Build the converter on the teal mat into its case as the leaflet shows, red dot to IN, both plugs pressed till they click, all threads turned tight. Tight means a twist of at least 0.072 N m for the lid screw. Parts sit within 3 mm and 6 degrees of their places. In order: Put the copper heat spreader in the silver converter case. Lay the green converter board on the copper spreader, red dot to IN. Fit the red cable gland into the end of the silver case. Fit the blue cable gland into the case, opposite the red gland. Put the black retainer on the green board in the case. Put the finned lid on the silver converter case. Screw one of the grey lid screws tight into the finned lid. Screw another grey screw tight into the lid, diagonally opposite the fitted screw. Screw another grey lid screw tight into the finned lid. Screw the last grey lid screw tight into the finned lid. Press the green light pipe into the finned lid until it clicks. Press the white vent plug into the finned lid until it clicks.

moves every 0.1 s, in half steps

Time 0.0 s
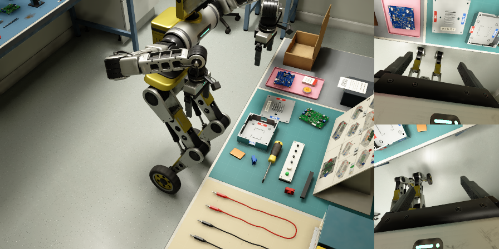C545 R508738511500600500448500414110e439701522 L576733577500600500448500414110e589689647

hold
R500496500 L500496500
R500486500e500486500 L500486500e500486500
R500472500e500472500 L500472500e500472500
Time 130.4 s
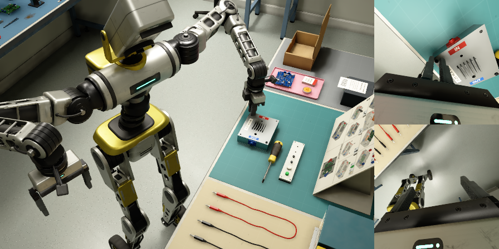C545 R426702386500600500425500434110e363665418 L565775540500600501535501406014e537694601

L500500500499380498500e495508503
L500500500500380500500
L499500498498380501500e495512503
L500500500500380500500
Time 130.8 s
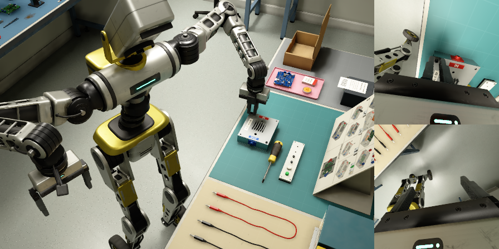C545 R426702386500600500425500434110e363665418 L565775540500600500595500469014e536696601

L500500500499390498500e494514501
L500500500499430498500
hold
hold
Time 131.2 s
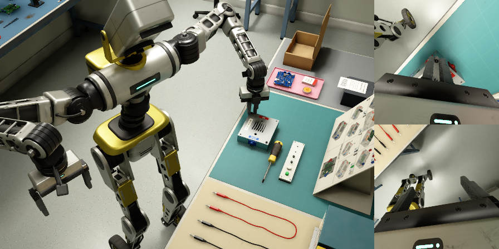C545 R425702386500600500425500434110e363665418 L565775540501600500599499511014e535697601

hold
L500500500500502500486
L500500500500510500500
L500500500500550500500
L500500500501594502500e507490497
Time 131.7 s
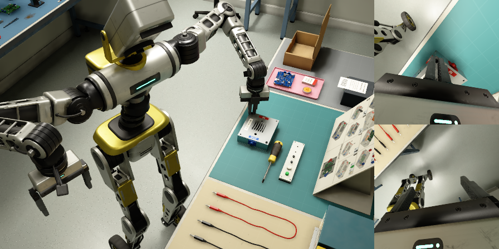C545 R426702386500600500425500434110e363665418 L565775540501600500600499495008e535697601

L500500500501616502500
L500500500500620500500e503496496
L500500500500620500500
L500500500500618500500
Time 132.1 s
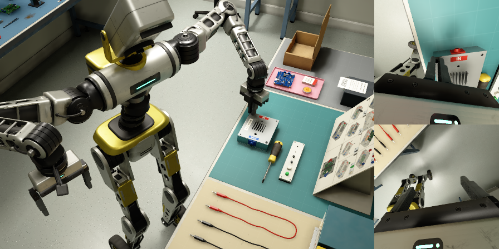C545 R426702386500600500425500434110e363665418 L565775540500600500560500420008e536695601

L498500501501618502500e504494498
L498500501501620502500
L498500501500620500500
L498500501502620499500e504492500
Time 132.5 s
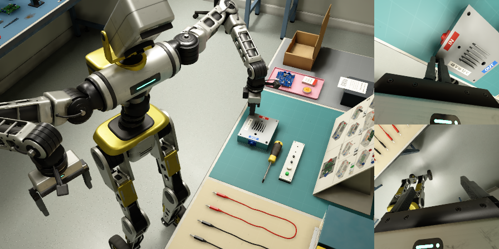C545 R426702386500600500425500434110e363665418 L565775540500600500487500401008e537693600

L498500501503620501500
L498500501501620502500e504496498
L499500503501618502500
L499500503500618500500
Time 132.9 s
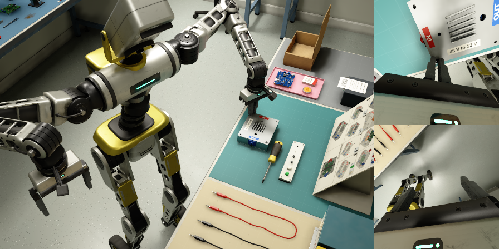C545 R426702386500600500425500434110e363665418 L565775540500600500409500458008e538691600

L499500503502620499500e503496496
L499500503503620501500
L501500502503620501500
L501500502501618502500e504494498
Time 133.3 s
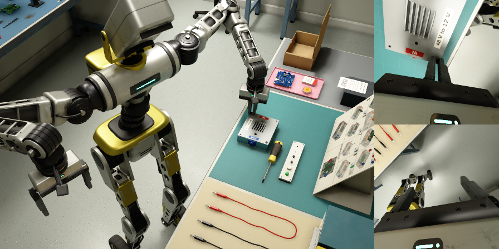C545 R426702386500600500425500434110e363665418 L565775540500600500410500544008e539690599

L501500502500618500500
L501500502500620500500e500498500
L501500502502620499500
L501500502502620499500
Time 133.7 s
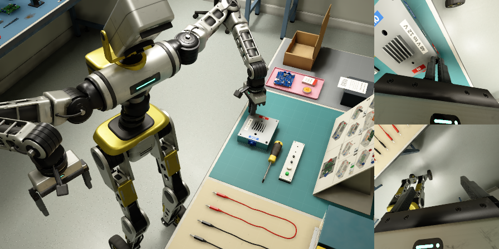C545 R425702386500600500425500434110e363665418 L565775540500600500477500597008e539689599

L501500502500620500500e500494500
L501500502500620500500
L501500502500618500500
L500500500502610499500e502498499
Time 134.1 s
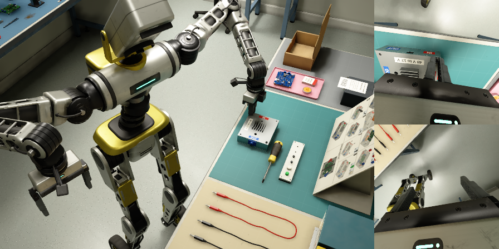C545 R425702386500600500425500434110e363665418 L565775540500600500552500585008e539687599

L500500500502570499500
L500500500500526500500
hold
hold
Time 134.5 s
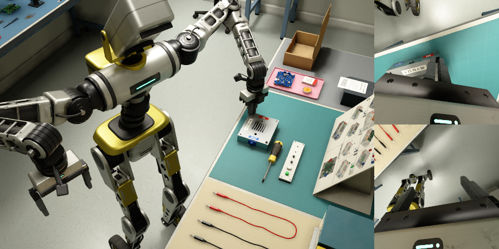C545 R425702386500600500425500434110e363665418 L565775540501600500583499556008e539687599

L500500500500500500510
L500500500500490500507
L500500500500448500500
L500500500500406500500
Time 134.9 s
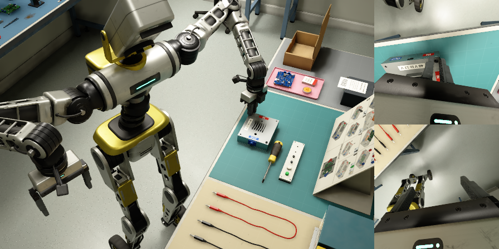C545 R425702386500600500425500434110e363665418 L565775540501600501565499576015e539687599

L500500500500386500500e497506504
L500500500500382500500
L500500500500380500500
L500500500499380498500e496510502
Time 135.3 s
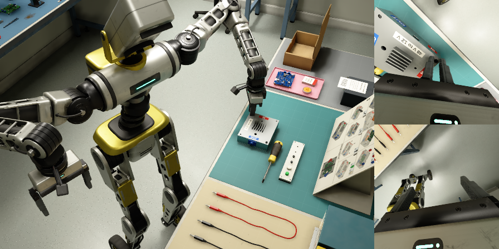C545 R425702386500600500425500434110e363665418 L565776540500600501483499599015e539688599

L502500499499380498500
L500500500500382500500
L500500500500382500500e497508504
L500500500499380498500
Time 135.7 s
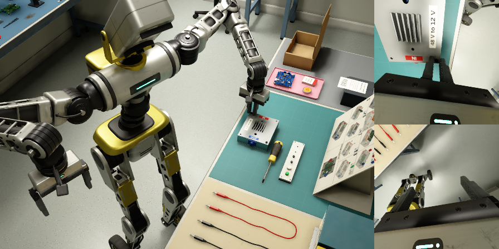C545 R426702386500600500425500434110e363665418 L565775540500600501413500550015e538690599

L500500500499380498500
L498500501500380500500e500504500
L500500500500382500500
L500500500500382500500e497510504
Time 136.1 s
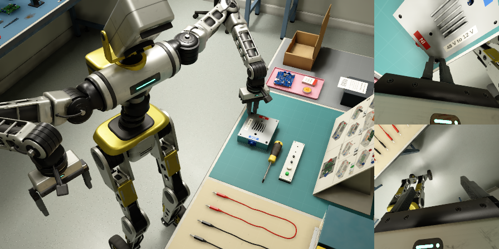C545 R426702386500600500425500434110e363665418 L565775540500600501407501464015e538691600

L500500500499380498500
L500500500499380498500
L500500500498380501500e497508504
L500500500498380501500
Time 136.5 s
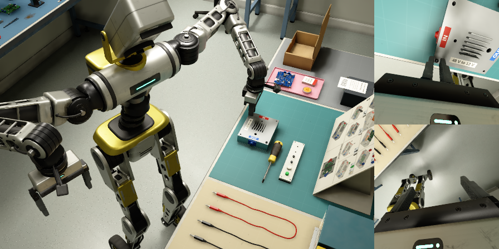C545 R425702386500600500425500434110e363665418 L565775540500600500470500405015e537692600

Re500498500 L500500500500382500500e495512503
L500500500500382500500
L502500499499380498500
L500500500499380498500e494512501
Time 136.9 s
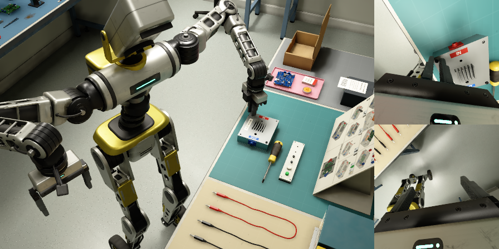C545 R426702386500600500425500434110e363665418 L565776540500600500555500416015e537694601

L500500500500382500500
L500500500500382500500
L500500500500380500500e496510502
L500500500500388500500
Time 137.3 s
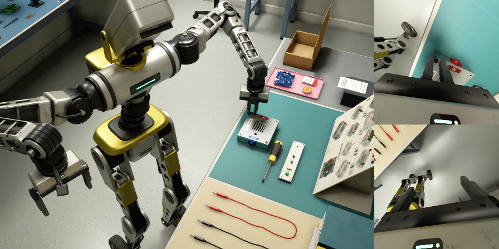C545 R426703386500600500425500434110e363665418 L565776540500600501599500489015e536696601

L500500500500430500500
L500500500499474498500
hold
hold
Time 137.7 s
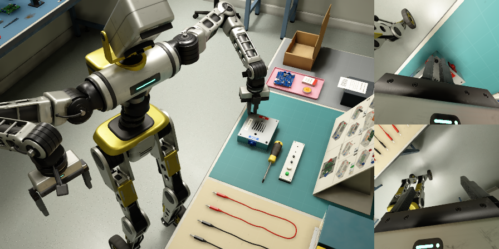C545 R425702386500600500425500434110e363665418 L565775540501600500599499510015e535697601

L500500500500502500485
L500500500500512500500
L500500500501552502500e502500499
L500500500501594502500
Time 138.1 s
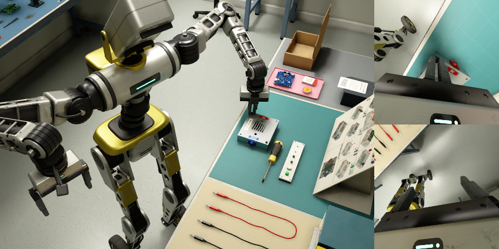C545 R426702386500600500425500434110e363665418 L565776540500600501599500484008e535697601

L500500500500614500500
L500500500500620500500e504490498
L500500500500620500500
L500500500501620502500e504496498
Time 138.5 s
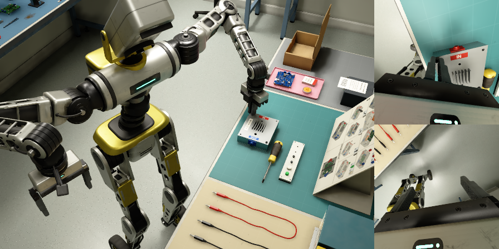C545 R426702386500600500425500434110e363665418 L565776540500600500550500413008e536694601

L498500501503620501500
L498500501500618500500
L498500501501618502500e502494499
L498500501501620502500
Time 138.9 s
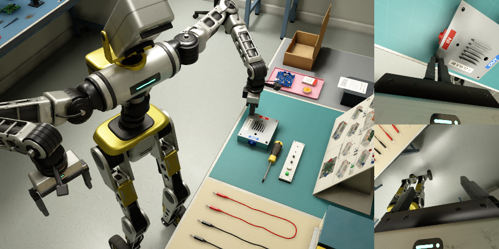C545 R426702386500600500425500434110e363665418 L565776540500600500465500406008e537693600

L498500501503620501500
L498500501502620499500e504494498
L499500503500620500500
L499500503501618502500
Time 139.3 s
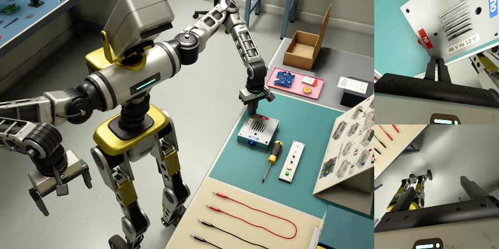C545 R426702386500600500425500434110e363665418 L565776540501600500405500469008e538691600

L499500503503618501500e504496498
L499500503503620501500
L501500502500620500500
L501500502500620500500e503494496
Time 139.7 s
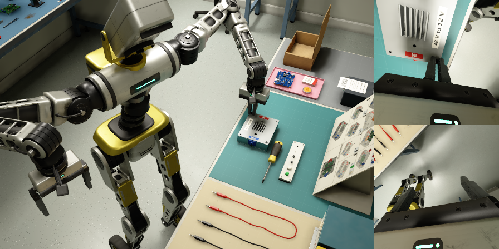C545 R425702386500600500425500434110e363665418 L565776540500600500416500554008e538690599

L501500502502618499500
L501500502502618499500e502496499
L501500502501620502500
L501500502501620502500
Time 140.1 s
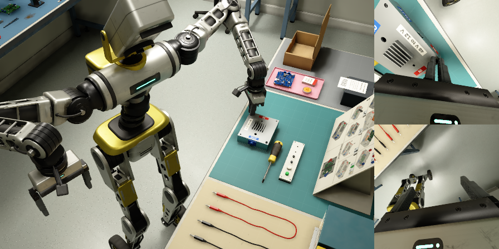C545 R425702386500600500425500434110e363665418 L565776540500600500478500598008e539688599

L501500502502620499500e502496499
L501500502502620499500
L501500502500620500500
L500500500500610500500e501498497
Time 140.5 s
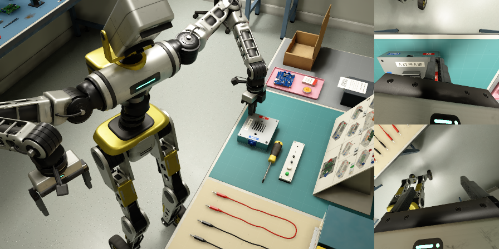C545 R425702386500600500425500434110e363665418 L565776540500600501570499571008e540687598

L500500500500570500500
hold
hold
hold
L500500500500498500510
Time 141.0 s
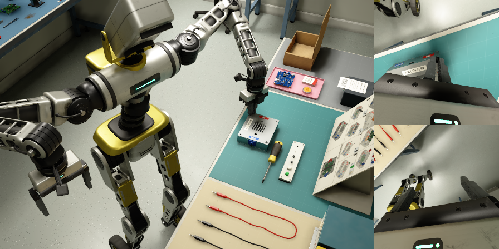C545 R425702386500600500425500434110e363665418 L565776540500600501583499555008e540687599

L500500500500490500507
L500500500500450500500
L500500500500406500500
L500500500500384500500e497508504
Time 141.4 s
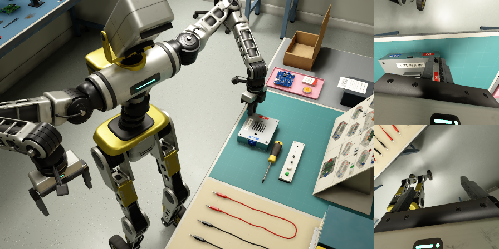C545 R425702386500600500425500434110e363665418 L565776540500600501558499581015e540687598

L500500500500382500500
L502500499499380498500
L500500500500380500500e498508501
L500500500500380500500
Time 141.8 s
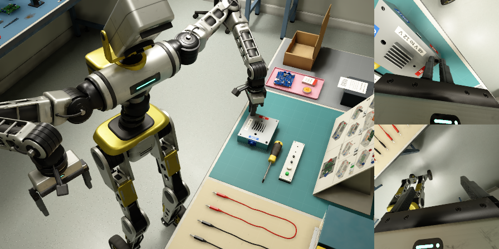C545 R426702386500600500425500434110e363665418 L565776540500600501473499596015e539689599

L500500500499380498500
L500500500499382498500e495506504
L500500500500382500500
L500500500500380500500e498512501
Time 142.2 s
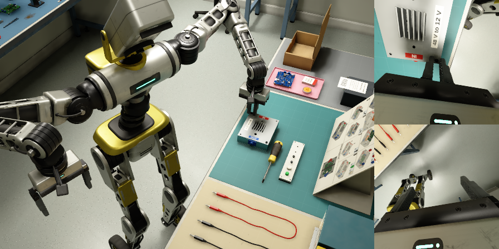C545 R425702386500600500425500434110e363665418 L565776540501600500413500550015e538690599

L500500500500380500500
L500500500500380500500
L500500500499380498500e497506504
L500500500499380498500
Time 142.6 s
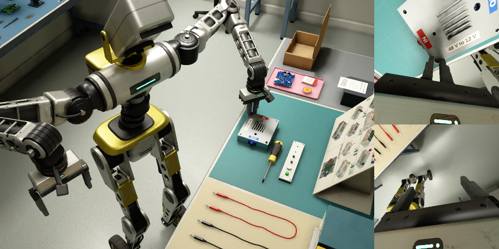C545 R425702386500600500425500434110e363665418 L565776540500600501411501454015e538691600

L500500500500382500500e497510504
L500500500500382500500
L500500500499380498500
Re499500498 L500500500499380498500e493508503
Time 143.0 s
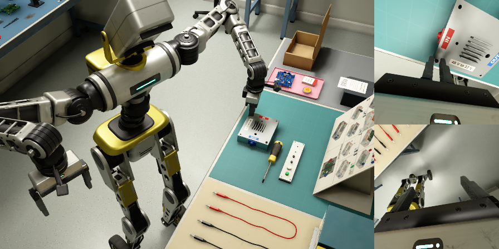C545 R426702386500600500425500434110e363665418 L565776540501600501480501402015e537693600

L500500500498380501500
L500500500498380501500
L498500501500380500500e493512503
L500500500500382500500
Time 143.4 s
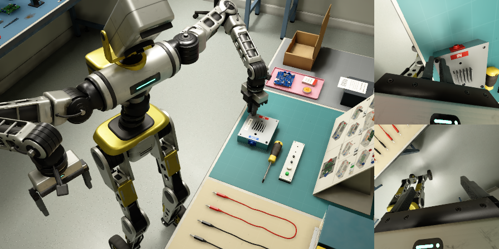C545 R426702386500600500425500434110e363665417 L565776540500600501564501423015e536695601

L502500499499382498500
L500500500500380500500e495510503
L498500501500388500500
L500500500500430500500
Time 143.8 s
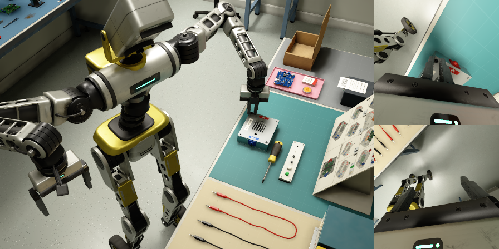C545 R425702386500600500425500434110e363665417 L565776540500600500600500499015e535697601

L500500500500474500500
hold
hold
L500500500500502500485
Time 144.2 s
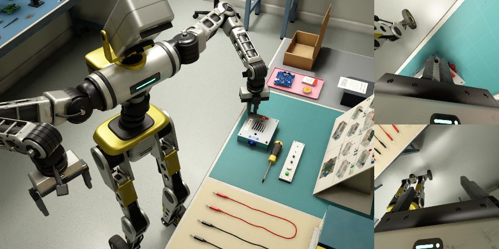C545 R426702386500600500425500434110e363665417 L565776540500600500599500510015e535697601

L500500500500512500500
L500500500500552500500
L500500500500594500500e502496499
L500500500500614500500
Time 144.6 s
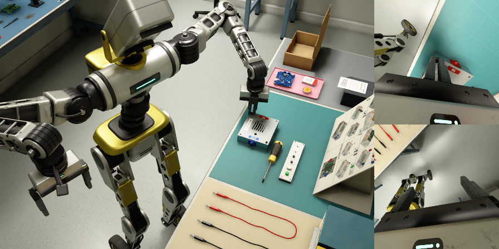C545 R425702386500600500425500434110e363665417 L565776540500600500599500484008e536696601

L500500500500618500500
L499500498500620500500e504492498
L500500500500620500500
L498500501501620502500e504494498
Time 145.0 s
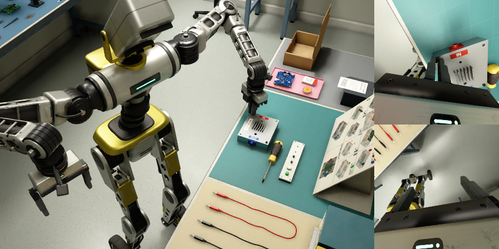C545 R426702386500600500425500434110e363665418 L565776540500600500541500409008e536694601

L498500501503620501500
L498500501502620499500
L498500501501620502500e504496500
L498500501501618502500
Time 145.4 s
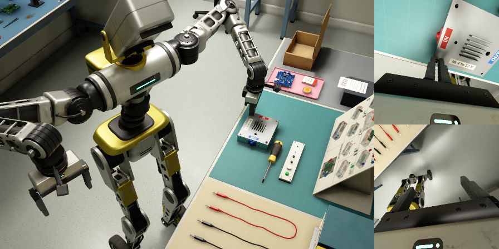C545 R426702386500600500425500434110e363665418 L565776540500600500454500411008e537692600

L498500501501618502500
L499500503502620499500e502496499
L499500503502620499500
L499500503501618502500
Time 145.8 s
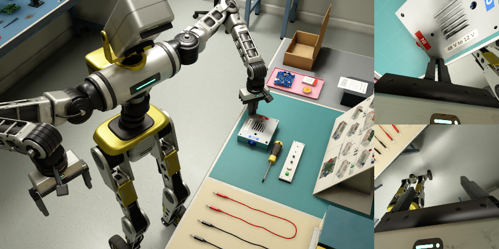C545 R426702386500600500425500434110e363665418 L565776540501600500402501480008e538691600

L499500503501618502500e502496499
L499500503502620499500
L501500502502620499500
L501500502503618501500
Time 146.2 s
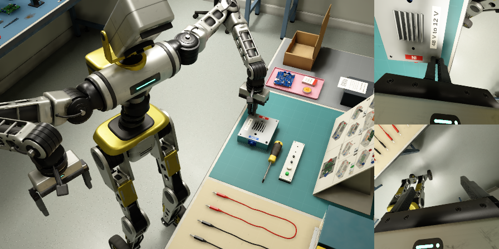C545 R425702386500600500425500434110e363665418 L565776540500600500422500563008e539689599

L501500502501618502500e502498499
L501500502500620500500
L501500502500620500500
L501500502500620500500e500496500
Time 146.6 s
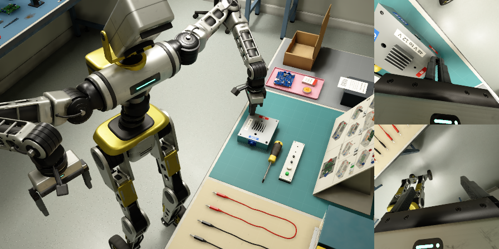C545 R425702386500600500425500434110e363665418 L564776540500600500500500600007e539688599

L501500502500620500500
L503500501500620500500
L502500499500610500500
L502500499500570500500
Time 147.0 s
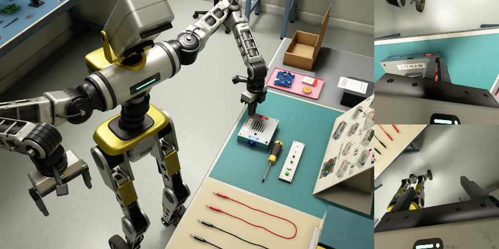C545 R425702386500600500425500434110e363665418 L565776540500600500570500572007e540687598

hold
hold
hold
L500500500500498500510
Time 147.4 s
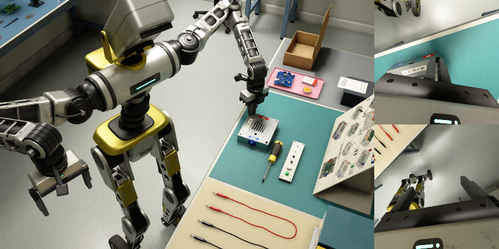C545 R425702386500600500425500434110e363665418 L565776540500600501583500556007e540686598

L500500500499490498508
L500502500500450500500e497506504
L500502500500406500500
L500500500500386500500e495510504
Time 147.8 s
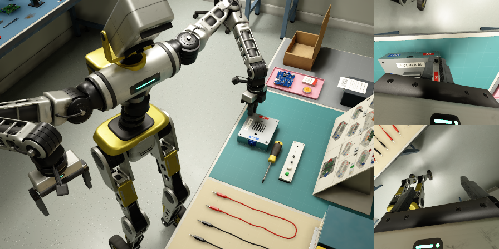C545 R425702386500600500425500434110e363665417 L565776540500600500566500575015e540687598

L498500501500382500500
L500500500500380500500
L500500500500380500500e498508501
L500500500500380500500
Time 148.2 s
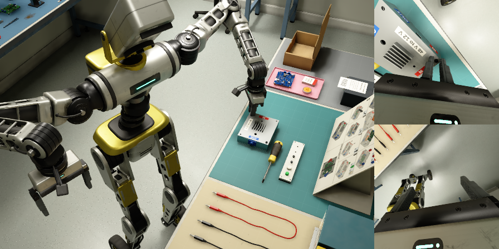C545 R425702386500600500425500434110e363665418 L565776540500600500484500599015e539689599

L500500500499380498500
L500500500502380499500e499508503
L500500500500382500500
L500500500500382500500
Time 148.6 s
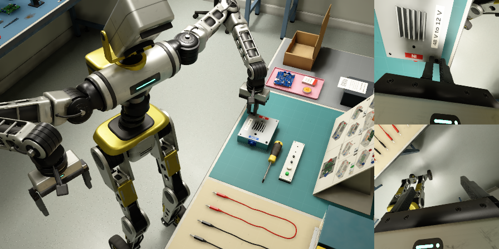C545 R425702386500600500425500434110e363665418 L565776540500600500408500540015e538690600

L498500501500380500500e498508501
L500500500500380500500
L500500500499380498500
L500500500500380500500e499508503
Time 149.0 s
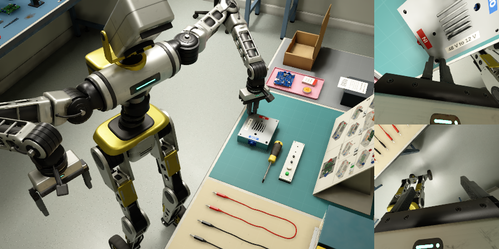C545 R426702386500600500425500434110e363665418 L565776540500600501412501453015e538691600

L500500500500382500500
L500500500499382498500e495508504
L500500500499380498500
L500500500500380500500e495510503
